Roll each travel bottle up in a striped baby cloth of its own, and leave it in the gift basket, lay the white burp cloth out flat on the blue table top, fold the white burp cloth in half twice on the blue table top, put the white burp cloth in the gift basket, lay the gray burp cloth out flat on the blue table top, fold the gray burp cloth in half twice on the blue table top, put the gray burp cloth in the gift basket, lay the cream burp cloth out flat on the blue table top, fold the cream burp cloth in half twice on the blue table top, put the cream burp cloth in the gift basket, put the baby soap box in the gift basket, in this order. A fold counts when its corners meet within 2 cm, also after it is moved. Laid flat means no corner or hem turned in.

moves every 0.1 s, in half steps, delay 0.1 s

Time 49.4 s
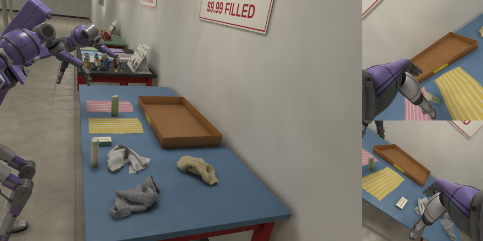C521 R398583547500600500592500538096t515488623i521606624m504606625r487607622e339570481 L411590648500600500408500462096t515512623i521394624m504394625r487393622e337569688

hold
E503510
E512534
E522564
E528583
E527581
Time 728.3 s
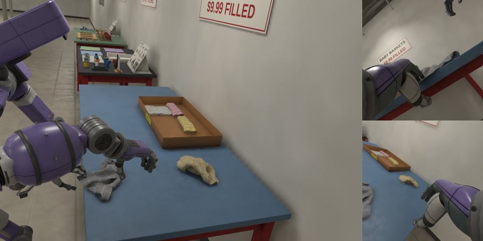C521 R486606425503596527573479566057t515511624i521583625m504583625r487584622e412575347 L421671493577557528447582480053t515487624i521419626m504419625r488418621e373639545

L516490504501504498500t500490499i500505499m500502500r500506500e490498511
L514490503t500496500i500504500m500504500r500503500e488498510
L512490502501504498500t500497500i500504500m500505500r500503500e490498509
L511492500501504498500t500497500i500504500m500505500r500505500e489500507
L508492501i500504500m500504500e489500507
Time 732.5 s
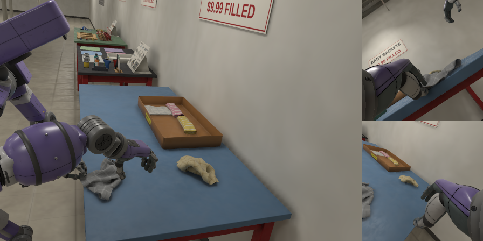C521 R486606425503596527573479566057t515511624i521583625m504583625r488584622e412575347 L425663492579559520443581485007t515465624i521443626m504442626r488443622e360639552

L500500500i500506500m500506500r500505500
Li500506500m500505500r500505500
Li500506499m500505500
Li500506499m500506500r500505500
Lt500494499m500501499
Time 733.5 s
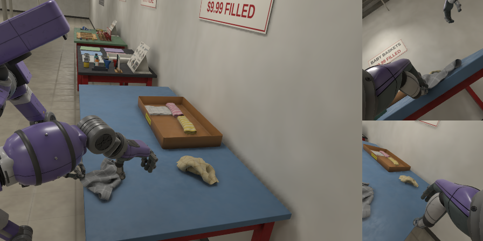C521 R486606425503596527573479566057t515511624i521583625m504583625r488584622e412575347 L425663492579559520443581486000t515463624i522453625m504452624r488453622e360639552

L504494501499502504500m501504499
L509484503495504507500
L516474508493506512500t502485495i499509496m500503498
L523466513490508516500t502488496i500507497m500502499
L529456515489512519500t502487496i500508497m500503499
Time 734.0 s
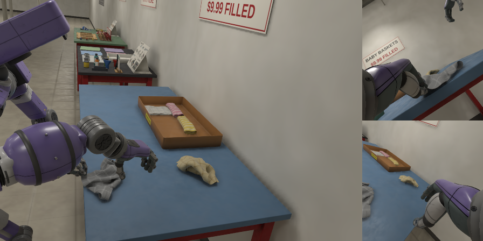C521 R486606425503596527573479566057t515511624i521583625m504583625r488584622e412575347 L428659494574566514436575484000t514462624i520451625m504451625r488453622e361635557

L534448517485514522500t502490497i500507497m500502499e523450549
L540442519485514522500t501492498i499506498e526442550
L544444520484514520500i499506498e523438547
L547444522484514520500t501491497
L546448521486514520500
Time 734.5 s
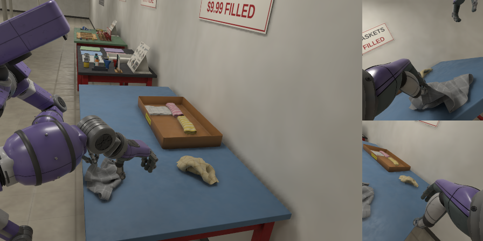C521 R486606425503596527573479566057t515511624i521583625m504583625r488584622e412575347 L439643498559580494420558485000t515462624i521451625m504451625r488453622e367620569

L547450522487514519500
L547450522487514517500t501490497i499507497m501503499
L549448522486512516500e512426532
L546448521486512516500t501491497
L546446521486512516500t501490497
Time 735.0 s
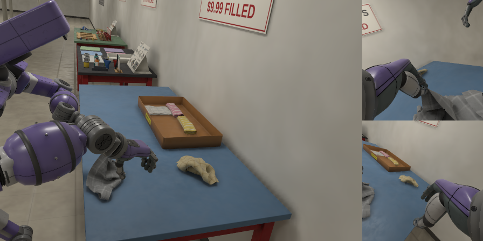C521 R486606425503596527573479566057t515511624i521583625m504583625r487584622e412575347 L450631503546586479411545488000t515462624i521451625m504451625r488453622e370602578

L543444522484510515500t501491498
L539442521484508515500
L537442520484508515500
L535442519483508513500
L535440521483506513500e506450507
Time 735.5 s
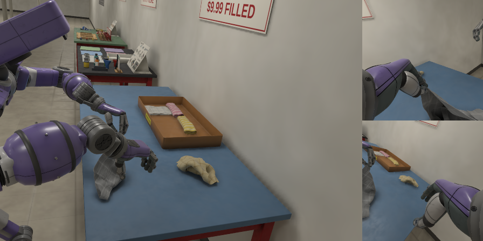C521 R486606425503596527573479566057t515511624i521583625m504583625r488584622e412575347 L461615508531587461405530490000t515462625i521451625m504451626r488453622e372588581

L530440524483504513500
L530438524483504513500
L528438523484506513500
L524438522484506513500
L521436523483504511500
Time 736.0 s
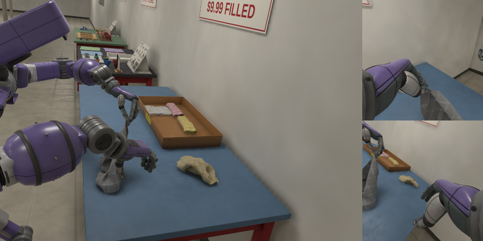C521 R486606425503596527573479566057t515511624i521583625m504583625r488584622e412575347 L467600513520583449402518491000t515462625i521451625m504451626r488453622e374578581

L518434521483504511500
L513434517486504510500
L509432516486504510500e513476494
L507432515484502509500e511472493
L505434515485502507500
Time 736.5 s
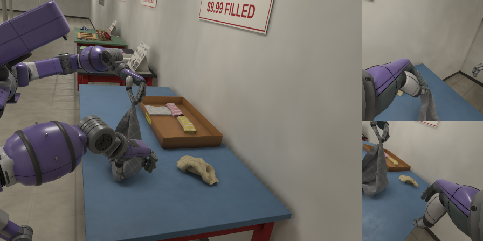C521 R486606425503596527573479566057t515511624i521583625m504583625r488584622e412575347 L470582518511577437401508493000t515462625i521451625m504451626r488453622e377572580

L503430514487502506500
L503434514487502506500
L501432513487500506500
L501434513487500506500
L500440511488500504500
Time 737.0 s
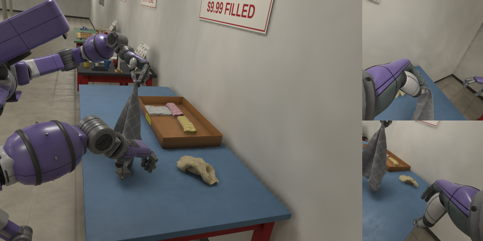C521 R486606425503596527573479566057t515511624i521583625m504583625r488584622e412574347 L471564521506569428400502493000t515462625i521451625m504451626r488453622e381567577

L499448508490498503500
L498462506493498502500
L499472504496500500500
L499486504497500501500
hold
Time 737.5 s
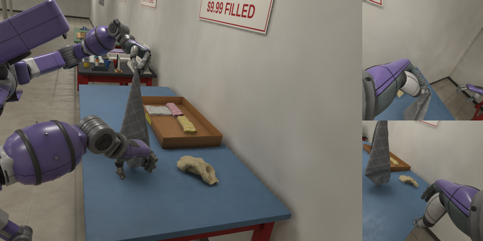C521 R486606425503596527573479566057t515511624i521583625m504583625r488584622e412574347 L470554522506564424400500493000t515462625i521451625m504451626r488453622e382564576

hold
hold
hold
E500495
E500474
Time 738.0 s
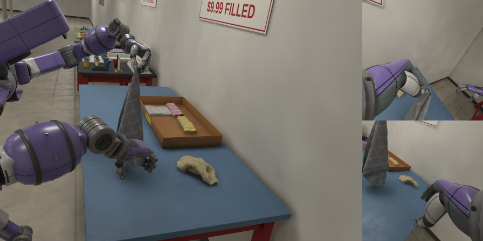C521 R486606425503596527573479566057t515511624i521583625m504583625r488584622e412574347 L470554522506564424400500492000t515462625i521451625m504451626r488453622e382564576

E500442
E500410
E500392
E500393
E500414
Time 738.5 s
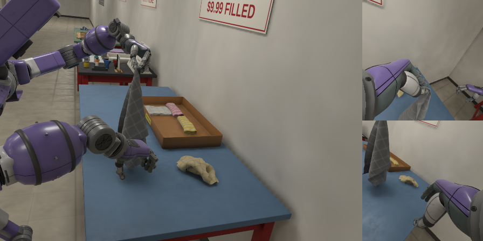C521 R486606425503596527573479566057t515511624i521583625m504583625r488584622e412574347 L470554522506564424400500492000t515462625i521451625m504451626r488453622e382564576

E500447
hold
hold
hold
hold
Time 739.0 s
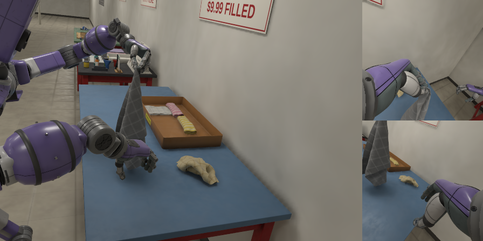C521 R486606425503596527573479566057t515511624i521583625m504583625r488584622e412574347 L470554522506564424400500492000t515462625i521451625m504451626r488453622e382564576

hold
hold
hold
hold
hold
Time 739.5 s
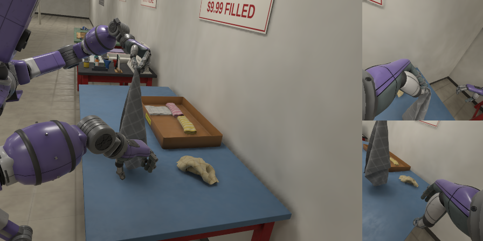C521 R486606425503596527573479566057t515511624i521583625m504583625r488584622e412574347 L470554522506564424400500492000t515462625i521451625m504451626r488453622e382564576

hold
hold
hold
hold
hold
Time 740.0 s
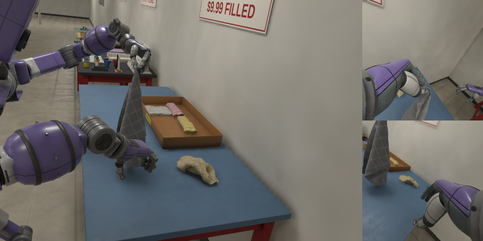C521 R486606425503596527573479566057t515511624i521583625m504583625r488584622e412574347 L470554522506564424400500492000t515462625i521451625m504451626r488453622e382564576

hold
hold
hold
hold
hold
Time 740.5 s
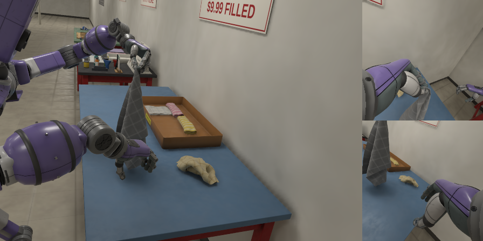C521 R486606425503596527573479566057t515511624i521583625m504583625r488584622e412574347 L470554522506564424400500492000t515462625i521451625m504451626r488453622e382564576

hold
hold
hold
hold
hold
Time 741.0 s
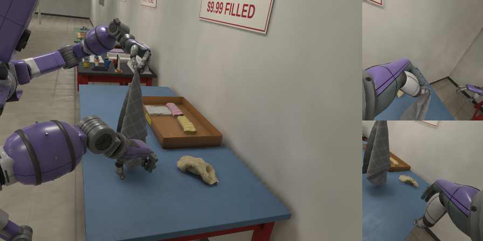C521 R486606425503596527573479566057t515511624i521583625m504583625r488584622e412574347 L470554522506564424400500492000t515462625i521451625m504451626r488453622e382564576

hold
hold
hold
hold
hold
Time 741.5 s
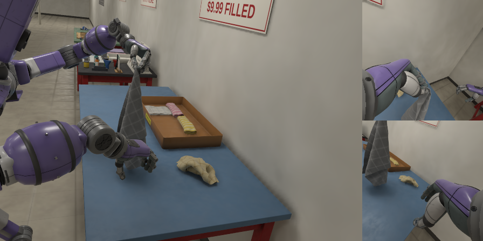C521 R486606425503596527573479566057t515511624i521583625m504583625r488584622e412574347 L470554522506564424400500492000t515462625i521451625m504451626r488453622e382564576

hold
hold
hold
R500502504501500503500r500499500 L503500499500498500500
R500506511505502508500t500501500r500498500 L505498498
R502510518508504512500t500505500i500497500m500499500 L506498496500496500500t501491497
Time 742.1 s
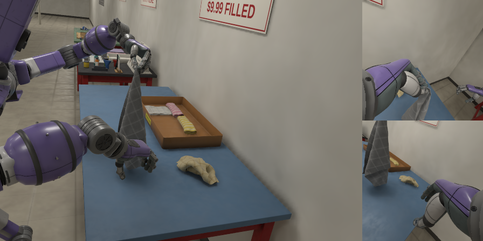C521 R486607426501596528573480565057t515511624i521583625m504583625r488583622e413575347 L471554522506564424400500492000t515462625i521451625m504451626r488453622e382564576

R502514522512506515500t500502500i500498500m500498500r500498500 L507498494500494500500
R500516528516508519500t500503500i500498500m500499500 L507498492500492500500
R498518533520510522500t500508500i500495500m500497500r500498500 L510498491500492500500e496490499
R498520533520510522500t500501500i500499500m500499500 L510498491500490500500
R496520535520510520500t500505500i500496500m500497500r500498500 L509496493500490500500
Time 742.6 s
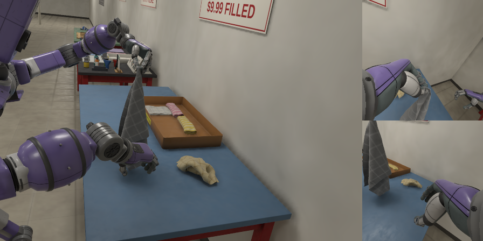C521 R485611435487590542581485557046t515518624i521578625m504580625r488581622e418579349 L473554520512564424401500485000t515462625i521451625m504451626r488453622e382562576

R495518537521512518500t500497500i501500500 L509496493500492500500
R492520538521512518500t500499500i500499500m500498500r500497500 L509498493500492500500
R491522537521514518500m500498500 L510498491500490500500
R488522538522514516500t500501500i500499500m500498500r500497500 L510496491501490498500
R485524541522516515500t500504500i500498500m500499500 L509498493500492500500
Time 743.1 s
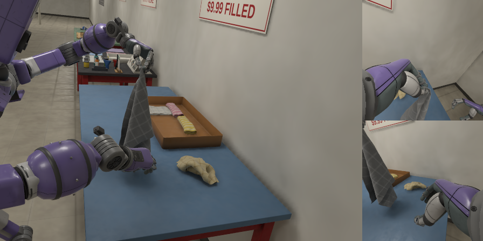C521 R482616446479575562590489543045t515517624i521577625m504577625r488577622e419583351 L476553518519565426403500476000t515462625i521451625m504451626r488453622e383560575

R484522543524518511500t500502500m500498500 L508498495500492500500
R480522544523518508500t500503500i500498500m500499500 L509498493500492500500
R478522541523518508500t500508499i500495500m500497500r500499500 L507498492500492500500
R479520539523518508500t500502500i500499500m500499500 L507498494500492500500
R478518537521518508500t500498500r500498500 L507498494500492500500
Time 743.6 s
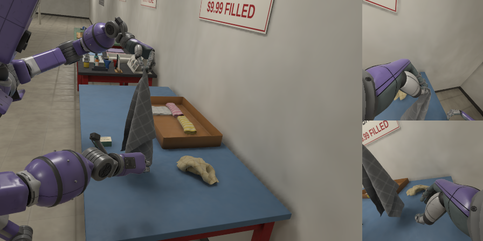C521 R478621457485561578596490527035t515524624i521573625m504574625r488576622e420586351 L478552516523564427405500469000t515462625i521451625m504451626r488453622e384558574

R475520538521518508500i500501500m500499500 L507498494500494500500
R475518540523518508500t500498500i500499500r500498500 L507500494500494500500
R475518540523520506500t500503500i500498500 L506500496500494500500
R473518539523522506500t499500500i500499500 L506498496500494500500
R474518535521522506500t500502500i500498500m500499500 L506498496500494500500
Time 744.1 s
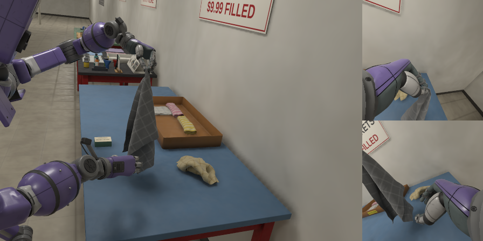C521 R471625469497541591600493507036t515521624i521572625m504574625r488573622e417603355 L480552515528564429407500464000t515462625i521451625m504451626r488453622e385557573

R472518535522522504500t500500501i500499500r500499500e452616538 L504498495500494500500
R470518536522522504500t500502500i500498500e439622550 L504498495500496500500
R470516536522522504500t500501500i500499500r500499500e432614558 L504498495500496500500
R470516534519520505500m500498500 L506500496500496500500
R474514529518518504500i500501500 L503500497500496500500
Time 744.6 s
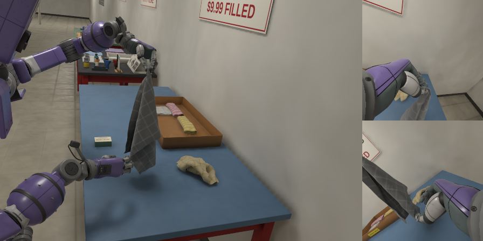C521 R464629477512525596599498488033t515523624i521571625m504572625r488572622e402632367 L481552514530564430408500460000t515462625i521451625m504451626r488453622e386556572

R478510524514514503500m500499500 L503500499
R483508517510510502500 L501500498500498500500
R490504509506506500500
R496502505
hold
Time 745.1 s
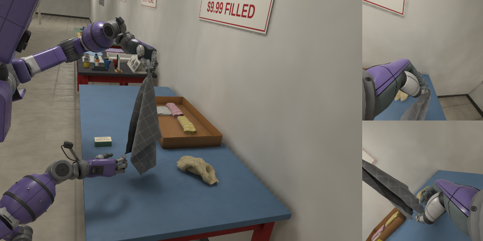C521 R461630481520517596598500480033t515523624i521571625m504571625r488572622e392641376 L482552514531565430409500459000t515462625i521451625m504451626r488453622e386555572

hold
hold
hold
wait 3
R498502506500502500500
R496504511500504500500
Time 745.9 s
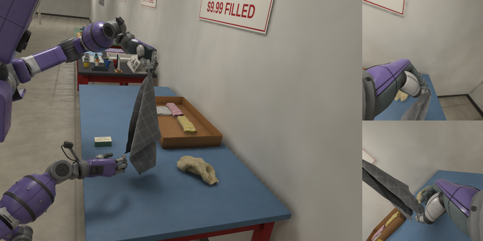C521 R461630481520517596598500479033t515523624i521571625m504571625r488572622e392642377 L482552514531565430409500459000t515462625i521451625m504451626r488453622e386555572

R494506521503506499500
R494506528503506499500
R495506537503508499500
R496508541503508499500
R497508544503506499500e486524556
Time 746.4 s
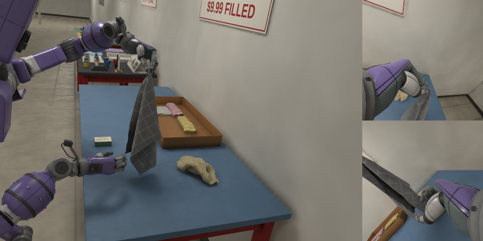C521 R460631488526515595597500474033t515523624i521572625m504571625r488572622e386649389 L482552514531565430409500459000t515462625i521451625m504451626r488453622e386555572

R499510542502504501500e492518550
R502508541e498514546
R504508542e503512544
R508506541e508510541
R511506540e511506540
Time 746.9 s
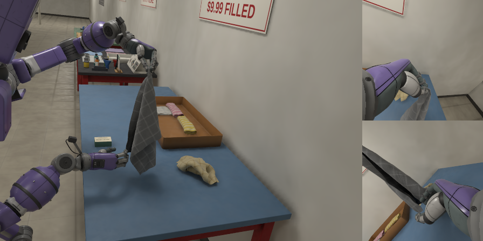C521 R460634499528514595596500472033t515523624i521572625m504571625r488572622e386653402 L482552514531565430409500459000t515462625i521451625m504451626r488453622e386556572

R513504535e512504536
R510504529e510504529
R509504522e515502518
R507502515e516498508
R504500506e512498502
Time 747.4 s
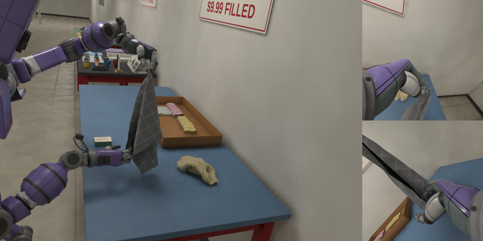C521 R463635507528514595596500472033t515523624i521572625m504571625r488572622e390653408 L482552514531565430409500459000t515462625i521451625m504451626r488453622e386555572

Re504500500
R500502500
hold
hold
hold
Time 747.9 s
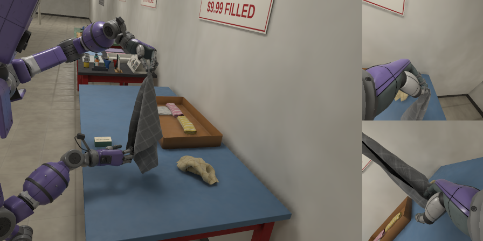C521 R464635508528514595596500472033t515523624i521572625m504571625r488572622e390653408 L482552514531564430409500459000t515462625i521451625m504451626r488453622e386556572

hold
hold
hold
hold
hold
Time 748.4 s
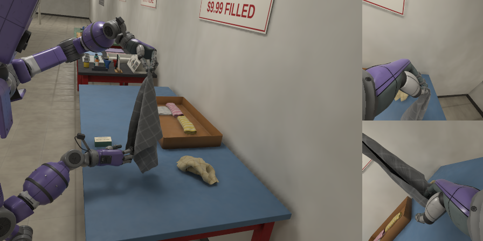C521 R464635508528514595596500472033t515523624i521572625m504571625r488572622e390653408 L482552514531565430409500459000t515462625i521451625m504451626r488453622e386556572

hold
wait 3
R502500501t500502500i500497500m500497500r500497500
R504500500t500504499i500498500m500499500r500494500
Rt500502500i500498500m500499500r500497500
R505500498t500504500i500495500m500496500r500495500
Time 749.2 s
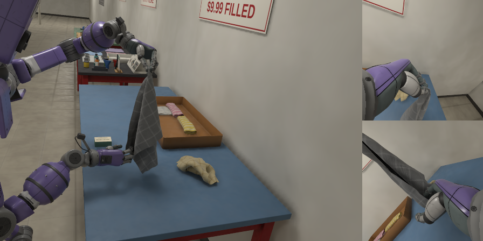C521 R464635508528514595596500472029t515526624i521569625m504570625r488568622e391653408 L482552514531565430409500459000t515462625i521451625m504451626r488453622e386556572

R505500498
R504500500t500504500i500495500m500496500r500495500
R504498500t500504500i500496500m500496500
R504498500t500504500i500495500m500496500r500496500
R505500498t500504500i500496500m500496500
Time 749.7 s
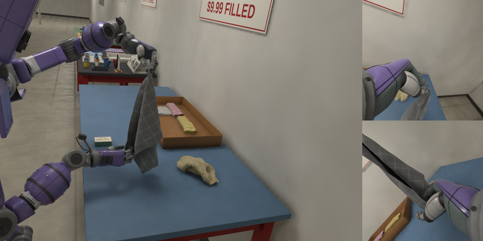C521 R465635507528514595596500472018t515531624i521563625m504564625r488562622e392653408 L482552514531565430409500459000t515462625i521451625m504451626r488453622e386556572

R505502498t500504500i500495500m500495500r500495500
R504500500t499504500m500496500
R504500500t500501500m499500500r500495500
R504500500t500507498i500495498m500498499r500495499
R504500500t500504500i500495500m500495500r500495499
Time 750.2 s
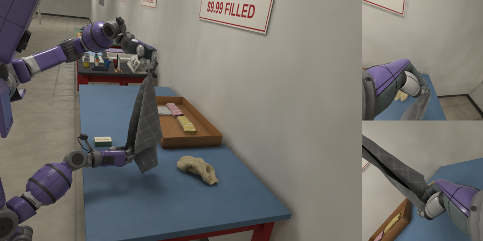C521 R467635507528514595596500472007t515535624i521557625m504559625r488556622e392653408 L482552514531565430409500459000t515462625i521451625m504451626r488453622e386556572

Rm500496500r500495500
Rt500502501i500497501m500496501r500496500
Rt500504500i500494499m500495500r500495500
Rt500506500i500493498m500495500
Rt500508499m500494499
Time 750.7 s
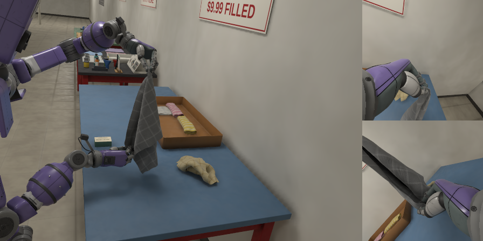C521 R467635507528514595596500472000t515538625i521552626m504553626r488548622e393653408 L482552514531565430409500459000t515462625i521451625m504451626r488453622e386556572

Rt500507498m500497499
Rt501514495i499491497m501497498
Rt501520492i498487495m501495497
Rt502522491i498486494
hold
